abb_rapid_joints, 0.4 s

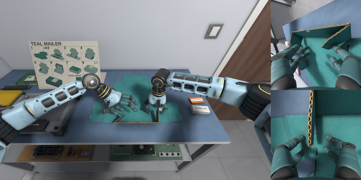R joints 87 31 -99 90 -93 79 150, 493 -107 866, 0 0 -100, 0 100 0, 52, tips 19 -37 130, 19 31 130, -19 29 130, -19 -29 130. L joints 63 43 -70 100 -78 66 130, 454 38 921, -9 -65 -76, 9 75 -65, 82, tips 19 50 131, 19 -48 131, -19 -48 131, -19 49 131. Torso joints 677. Base. Head 0 45. Camera 130 1 1380, 71 0 -71, 0 -100 0
T_ROB_R: MoveAbsJ [86.7,30.5,-99.4,89.8,-92.9,79.0,150.0], vmax, fine, tool0;
T_ROB_R: g_MoveTo 52.1;
T_ROB_R: Set_thumb [18.7,-37.5,130.3];
T_ROB_R: Set_index [18.6,30.8,129.8];
T_ROB_R: Set_middle [-18.6,28.6,129.8];
T_ROB_R: Set_ring [-18.6,-28.8,129.9];
T_ROB_L: MoveAbsJ [63.2,43.5,-70.2,100.2,-78.5,65.8,130.0], vmax, fine, tool0;
T_ROB_L: g_MoveTo 81.8;
T_ROB_L: Set_thumb [18.6,49.5,130.8];
T_ROB_L: Set_index [18.6,-48.5,130.7];
T_ROB_L: Set_middle [-18.6,-48.5,130.9];
T_ROB_L: Set_ring [-18.6,48.7,130.6];
Set_torso [676.6];
Set_base [0.0,0.0,0.0];
Set_head [-0.1,44.9];

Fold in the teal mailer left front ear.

T_ROB_R: MoveAbsJ [85.3,30.4,-100.1,89.0,-93.5,77.4,149.4], vmax, fine, tool0;
T_ROB_R: g_MoveTo 64.4;
T_ROB_R: Set_thumb [18.7,-41.1,130.7];
T_ROB_R: Set_index [18.6,40.3,130.7];
T_ROB_R: Set_middle [-18.6,40.2,130.6];
T_ROB_R: Set_ring [-18.6,-39.4,130.9];
T_ROB_L: MoveAbsJ [62.6,42.0,-70.9,100.0,-78.5,65.6,128.4], vmax, fine, tool0;
T_ROB_L: g_MoveTo 68.7;
T_ROB_L: Set_thumb [18.5,41.3,131.2];
T_ROB_L: Set_index [18.6,-37.5,131.2];
T_ROB_L: Set_middle [-18.6,-38.0,131.4];
T_ROB_L: Set_ring [-18.6,37.2,131.1];
Set_torso [675.5];
Set_base [0.0,-0.1,0.0];
Set_head [-0.2,44.9];
